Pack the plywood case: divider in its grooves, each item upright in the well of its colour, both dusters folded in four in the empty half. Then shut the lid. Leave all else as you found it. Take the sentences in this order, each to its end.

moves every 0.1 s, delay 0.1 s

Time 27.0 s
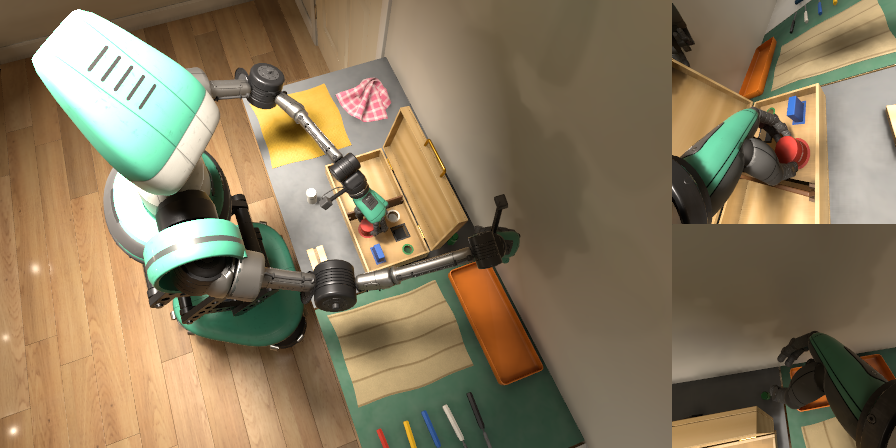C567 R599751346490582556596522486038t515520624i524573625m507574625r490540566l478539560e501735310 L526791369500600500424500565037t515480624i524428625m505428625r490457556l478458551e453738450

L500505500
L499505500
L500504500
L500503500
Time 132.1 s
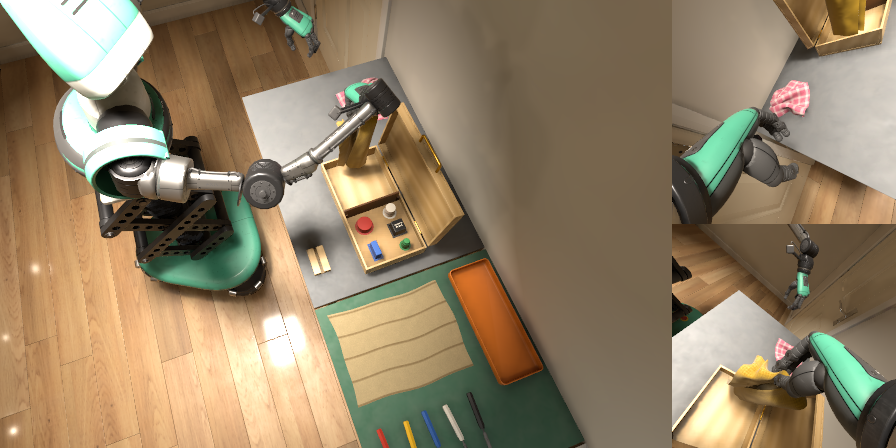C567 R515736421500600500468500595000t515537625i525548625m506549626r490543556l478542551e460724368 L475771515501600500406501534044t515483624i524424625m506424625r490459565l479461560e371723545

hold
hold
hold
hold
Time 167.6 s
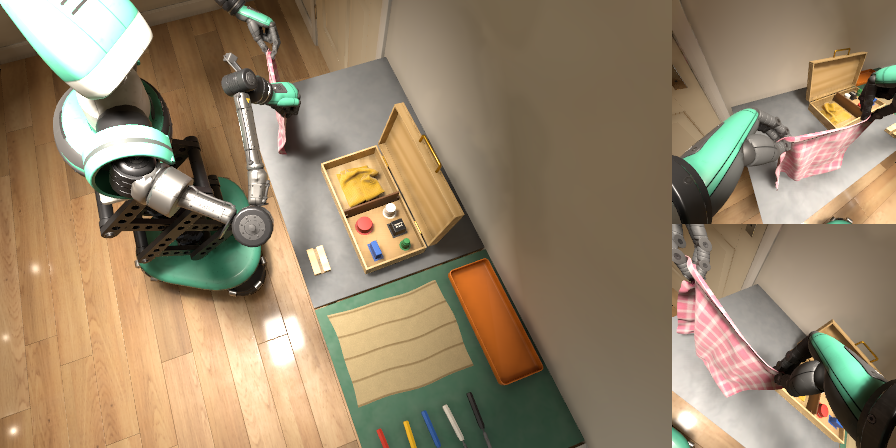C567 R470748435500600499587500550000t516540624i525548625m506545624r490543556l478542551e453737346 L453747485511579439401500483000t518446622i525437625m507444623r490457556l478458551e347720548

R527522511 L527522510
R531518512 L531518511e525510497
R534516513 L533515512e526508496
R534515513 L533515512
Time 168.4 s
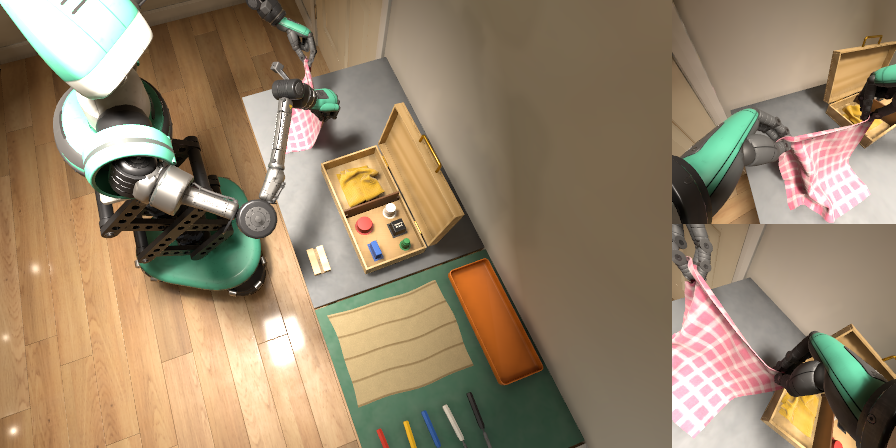C567 R496766444500600499587500550000t515540624i524547625m506546624r490543556l478542551e453742354 L479764495510579439401500483000t518446622i525437625m507444623r490457556l478458551e368731544

R526524511 L526523509
R523525509 L522525508
R516525507 L516526506
R498518500e498505496 L498519499
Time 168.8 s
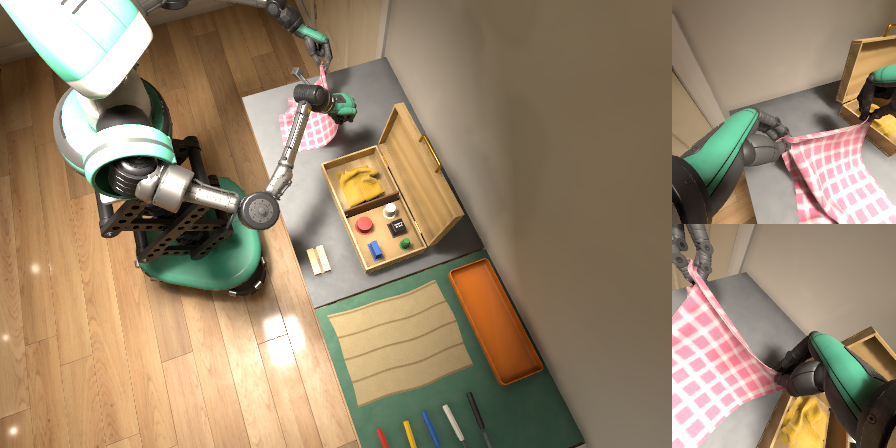C567 R507777448499600499587501550000t515540624i524548625m506546624r490543556l478542551e454744360 L490775499510578439401500484000t518446622i525437625m507444623r490457556l478458551e378736539

R480509493 L480509493e483497509
R473502490 L472501491
R475498490 L474497491
R485498494 L484499494
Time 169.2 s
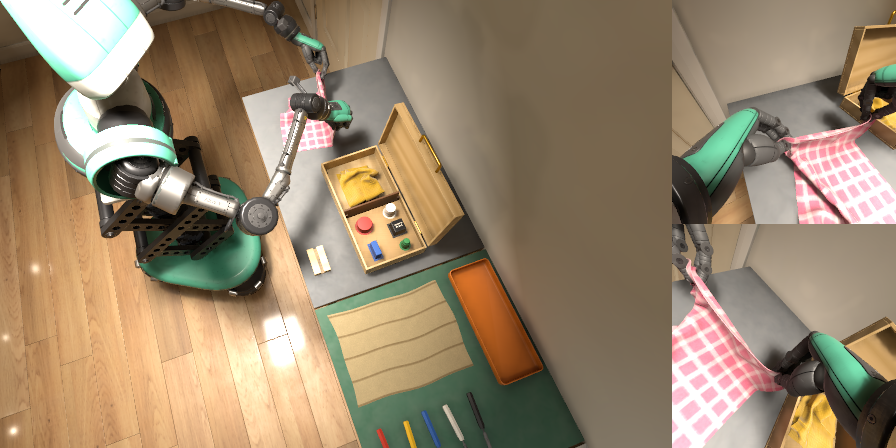C567 R502782446500600500587500550000t515539624i524548625m506546624r490543556l478542551e452747355 L485780497511579439401501483000t518446622i525437625m507444623r490457556l478458551e373737541

hold
hold
hold
hold
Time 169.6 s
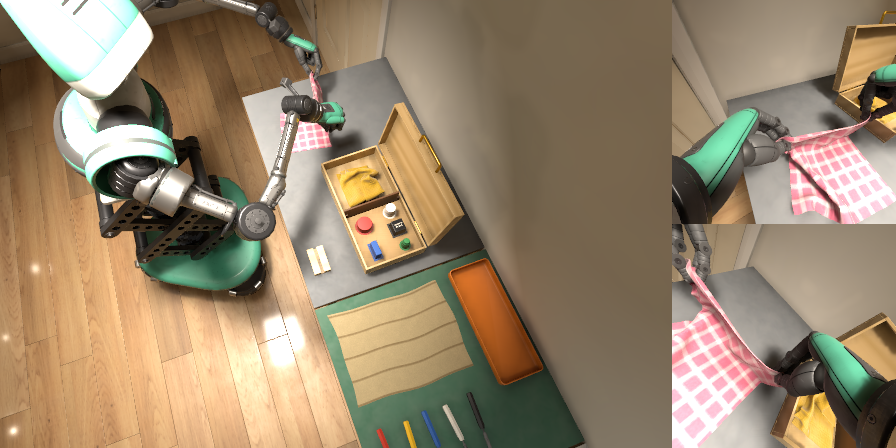C567 R498782445500600500587500550000t515540624i524547625m506546624r490543556l478542551e451747353 L481780496511579439401500483000t518446622i525437625m507444623r490457556l478458551e370736542

hold
hold
hold
hold
hold
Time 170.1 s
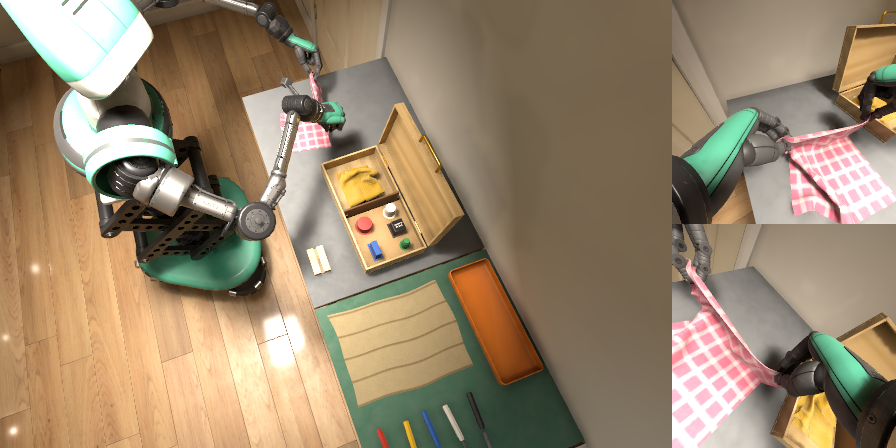C567 R498782445500600500587500550000t515539624i524547625m506546624r490543556l478542551e451747353 L481780496511579439401500483000t518446622i525437625m507444623r490457556l478458551e370736542

hold
R492487497 L493492497502500500500
R484474493 L486483495503500500500
R478465491 L481476493504500501500
R474461490 L478473491505500501500
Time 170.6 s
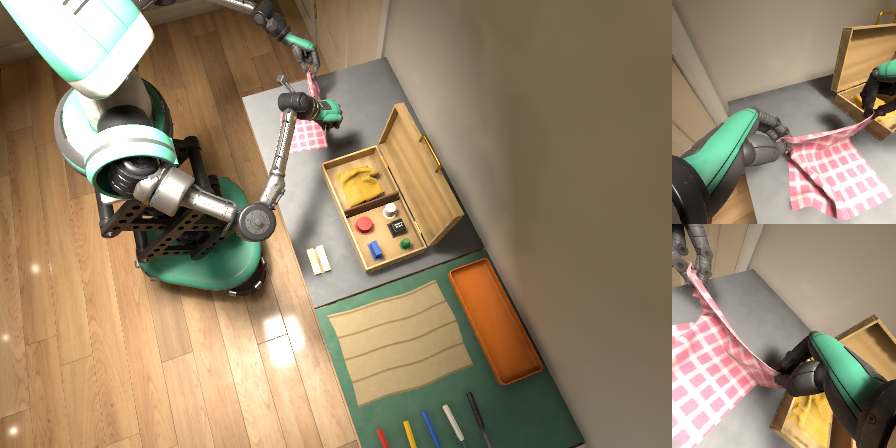C567 R495776444500600500587500550000t515539624i524547625m506545624r490543556l478542551e451746351 L478777495511580441401501483000t518446622i525437625m507444623r490457556l478458551e368734544

R474460489 L474469490505500501500
R473461490e504485494 L471467489505500501500
R472463490 L470465489504501501500
R472466489 L469467488503501501500
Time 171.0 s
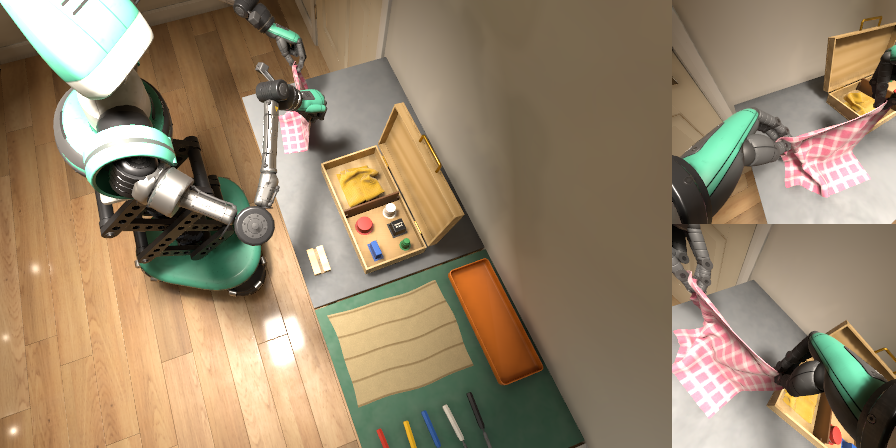C567 R484759440500600500587499550000t515539624i524547625m506545624r490543556l478542551e452741348 L467764491510585448402501482000t518446622i525437625m507444623r490457556l478458551e360727546

R471469488 L469469488502501501500
R471470489 L471470489
R474474490499500500500e505485500 L474474491500500501500
R478478492e505479496 L478479492
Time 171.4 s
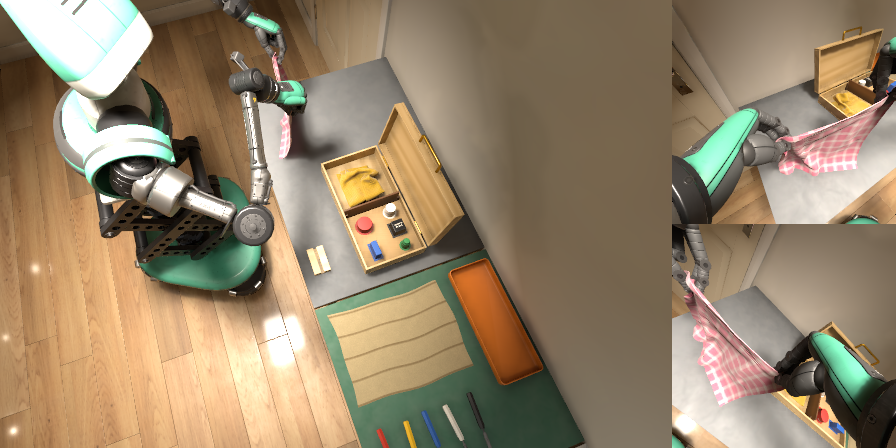C567 R471745435500600500587500550000t515539624i524547625m506545624r490543556l478542551e454736347 L454750486510586450402501483000t518446622i525437625m507444623r490457556l478458551e352721548

R487488495e502484496 L487487495
R496496498
hold
hold
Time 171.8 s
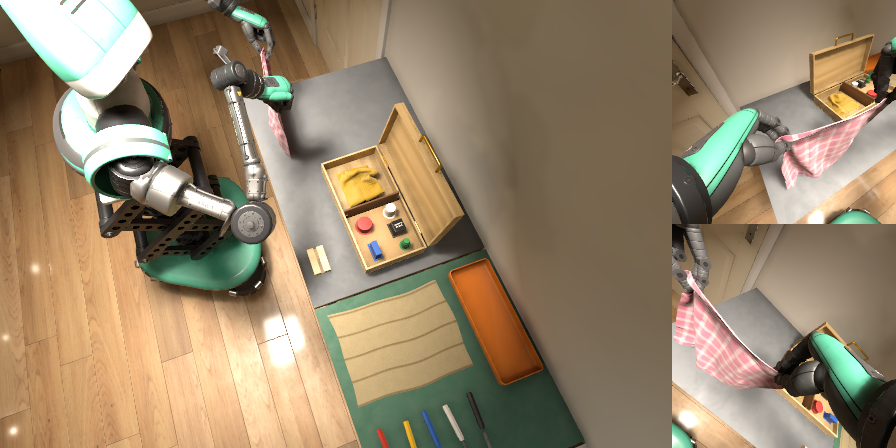C567 R465739433501600500587500550000t515539624i524547625m506545624r490543556l478542551e455730346 L448744484509586451402501482000t518446622i525437625m507444623r490457556l478458551e348718548

L500500500
hold
hold
R500499500
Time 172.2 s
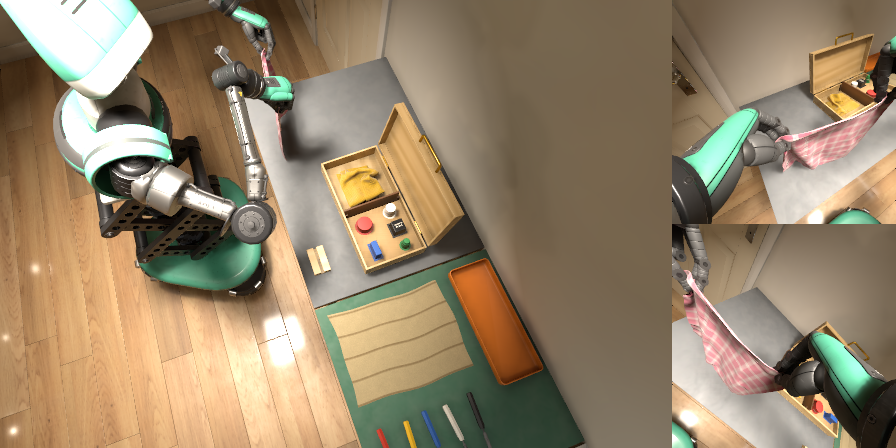C567 R465739433500600500587500550000t515539624i524547625m506545624r490543556l478542551e455730346 L448745484509586450402500483000t518446622i525437625m507444623r490457556l478458551e348719548

R500499500
hold
hold
hold
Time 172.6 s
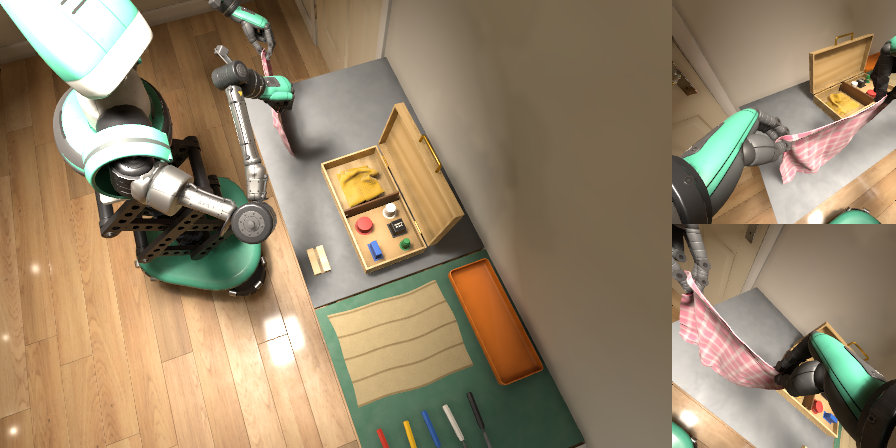C567 R465739433500600500587500550000t515539624i524548625m506545624r490543556l478542551e455730346 L448745484509586450402500483000t518446622i525437625m507444623r490457556l478458551e348719548

hold
hold
hold
hold
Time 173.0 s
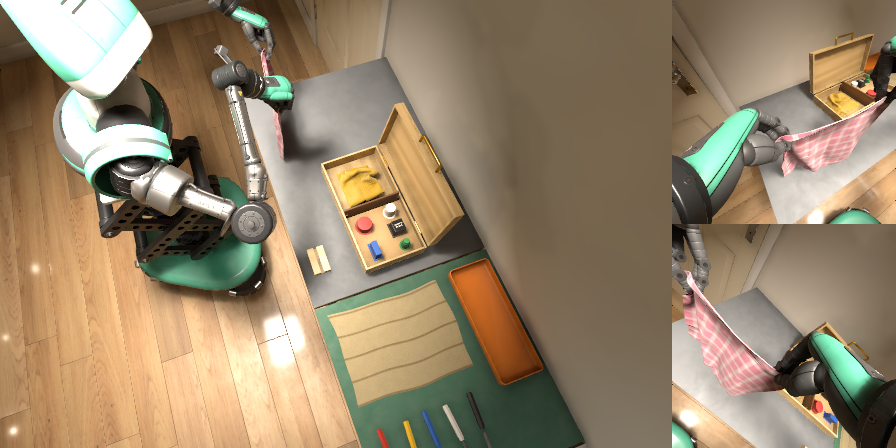C567 R465739433500600500587500550000t515539624i524547625m506545624r490543556l478542551e455730346 L448745484509586450402500483000t518446622i525437625m507444623r490457556l478458551e348719548

hold
hold
hold
hold
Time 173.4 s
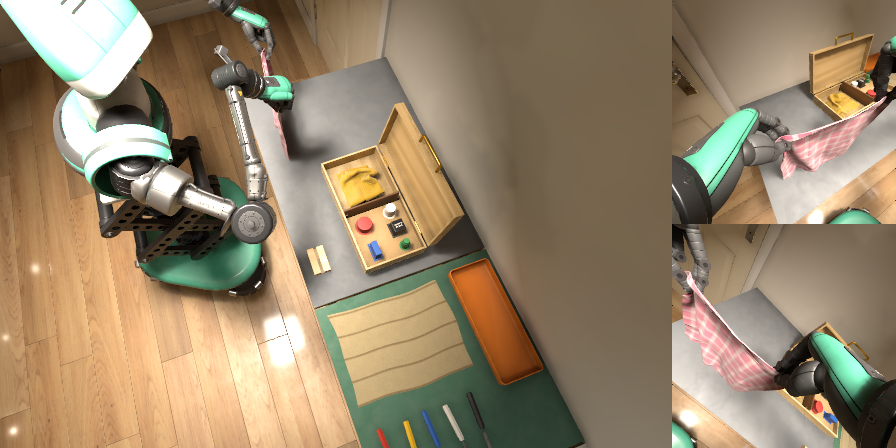C567 R465739433500600500587500550000t515539624i524548625m506545624r490543556l478542551e455730346 L448745484509586450402500483000t518446622i525437625m507444623r490457556l478458551e348719548

hold
hold
hold
hold
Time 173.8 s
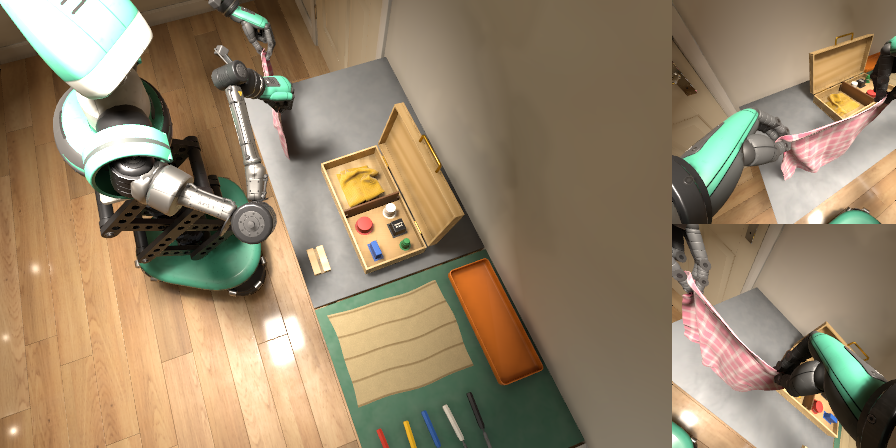C567 R465739433500600500587500550000t515540624i524548625m506546624r490543556l478542551e455730346 L448745484509586450402500483000t518446622i525437625m507444623r490457556l478458551e348719548

hold
hold
hold
hold
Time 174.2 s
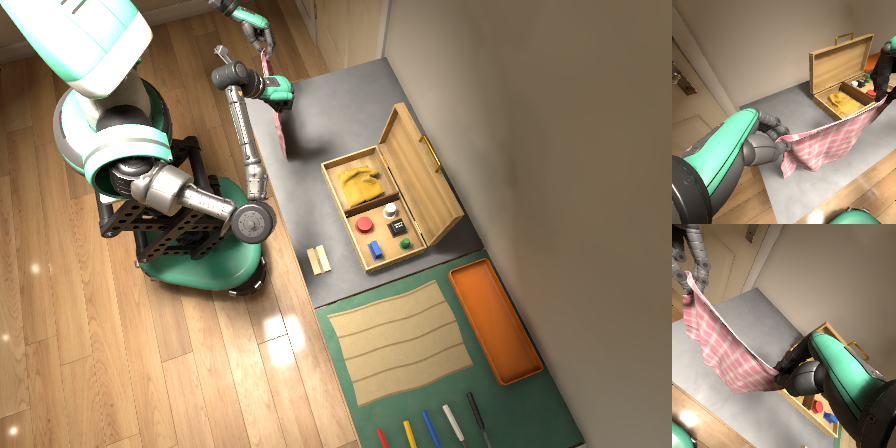C567 R465739433500600500587500550000t515540624i524547625m506546624r490543556l478542551e455730346 L448745484509586450402500483000t518446622i525437625m507444623r490457556l478458551e348719548

hold
hold
hold
hold
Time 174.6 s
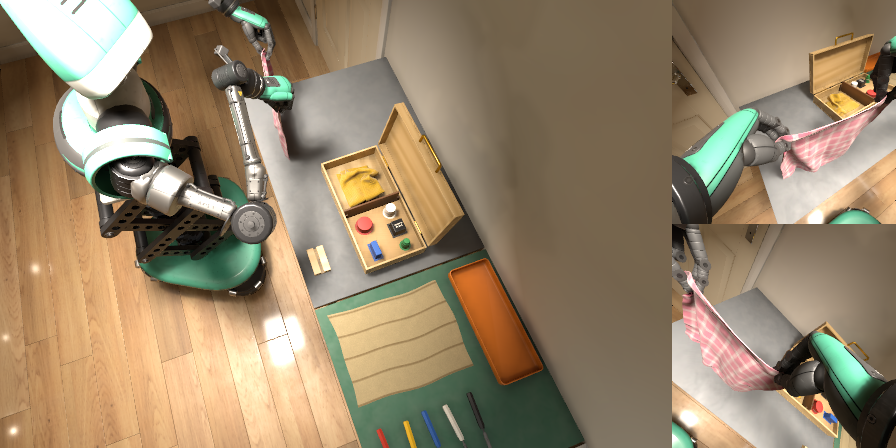C567 R465739433500600500587500550000t515540624i524547625m506546624r490543556l478542551e455730346 L448745484509586450402500483000t518446622i525437625m507444623r490457556l478458551e348719548

hold
hold
hold
hold
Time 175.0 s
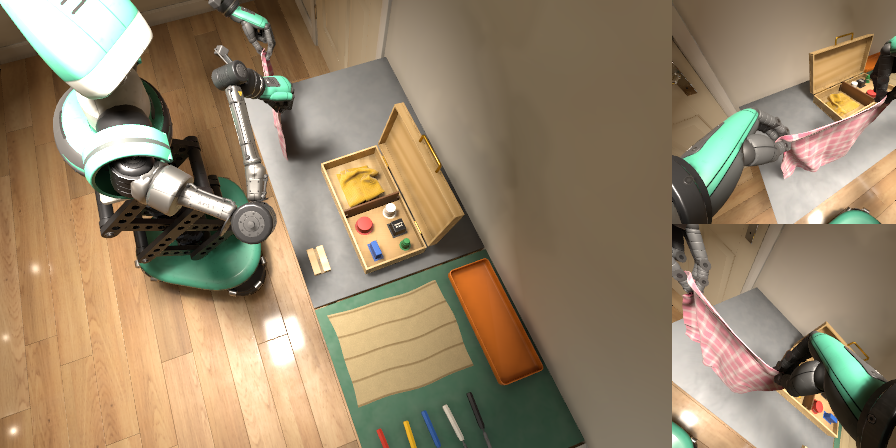C567 R465739433500600500587500550000t515540624i524547625m506546624r490543556l478542551e455730346 L448745484509586450402500483000t518446622i525437625m507444623r490457556l478458551e348719548

hold
hold
hold
hold
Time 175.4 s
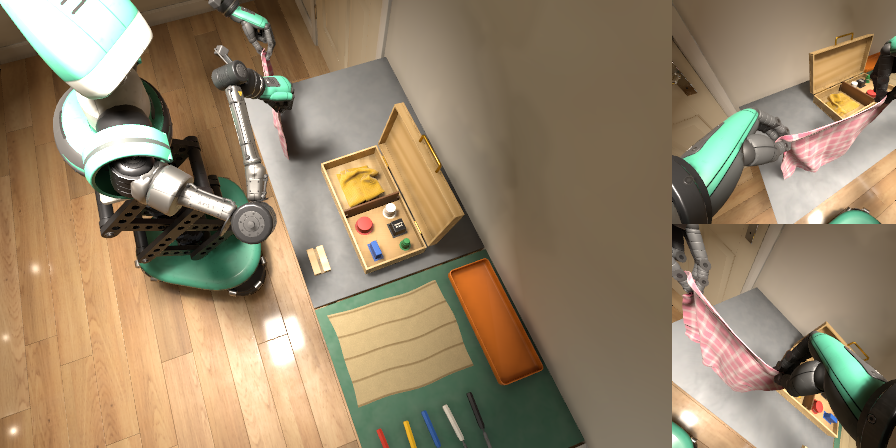C567 R465739433500600500587500550000t515540624i524547625m506546624r490543556l478542551e455730346 L448745484509586450402500483000t518446622i525437625m507444623r490457556l478458551e348719548

hold
hold
hold
hold
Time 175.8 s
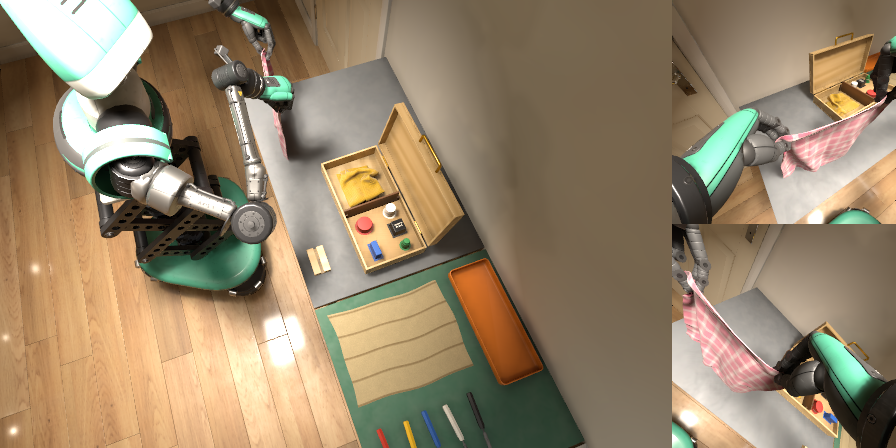C567 R465739433500600500587500550000t515540624i524547625m506546624r490543556l478542551e455730346 L448745484509586450402500483000t518446622i525437625m507444623r490457556l478458551e348719548

hold
hold
hold
hold
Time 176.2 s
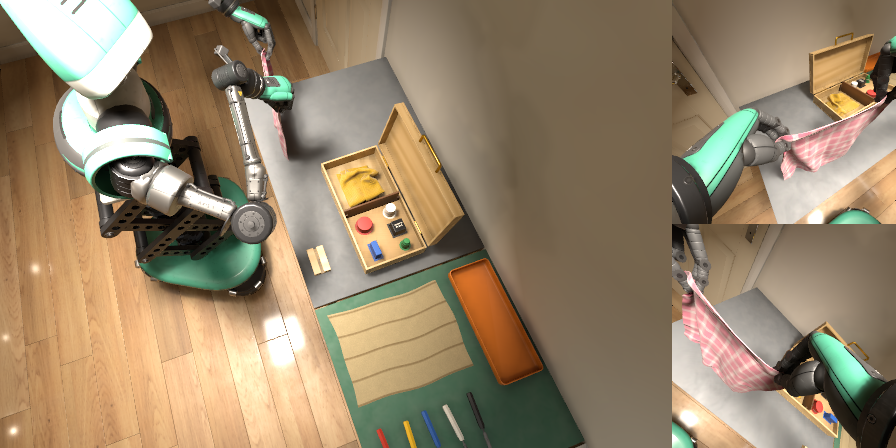C567 R465739433500600500587500550000t515540624i524547625m506546624r490543556l478542551e455730346 L448745484509586450402500483000t518446622i525437625m507444623r490457556l478458551e348719548

hold
hold
hold
hold
R508507503 L509508503
